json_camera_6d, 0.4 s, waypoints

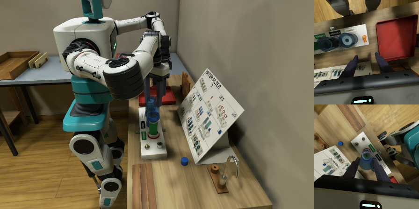R -17 -13 849, 0 86 52, -78 -32 53, 54. L 30 -80 1091, 0 85 53, -8 -52 85, 66. Base. Camera 648, 0 -85 -52
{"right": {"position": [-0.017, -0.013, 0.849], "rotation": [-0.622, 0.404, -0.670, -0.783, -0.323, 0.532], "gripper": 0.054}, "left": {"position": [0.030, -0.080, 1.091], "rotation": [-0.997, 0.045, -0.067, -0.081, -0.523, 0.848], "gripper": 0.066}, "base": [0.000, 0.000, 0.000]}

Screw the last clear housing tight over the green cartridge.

{"right": {"position": [-0.016, 0.009, 0.862], "rotation": [-0.625, 0.405, -0.668, -0.781, -0.327, 0.532], "gripper": 0.046}, "left": {"position": [0.030, -0.080, 1.091], "rotation": [-0.997, 0.046, -0.067, -0.081, -0.523, 0.848], "gripper": 0.066}, "base": [0.000, 0.000, 0.000]}
